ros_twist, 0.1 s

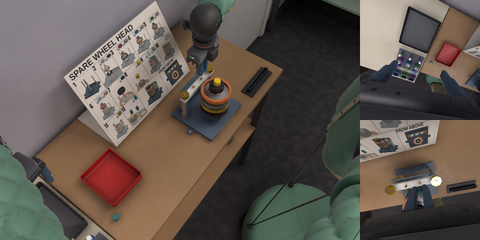R 595 -27 1036, 0 0 -100, -15 -99 0, 14. L 709 593 1185, 0 0 -100, 0 -100 0, 110. Camera 298 659 1903, 26 -47 -84, -88 -47 -1

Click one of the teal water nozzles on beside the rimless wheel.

right_twist: {linear: {x: -0.002, y: -0.004, z: -0.008}, angular: {x: 0.00, y: 0.00, z: 0.00}}
right_gripper: {position: 0.000}
left_twist: {linear: {x: 0.002, y: -0.002, z: 0.000}, angular: {x: 0.00, y: 0.00, z: 0.00}}
left_gripper: {position: 0.110}
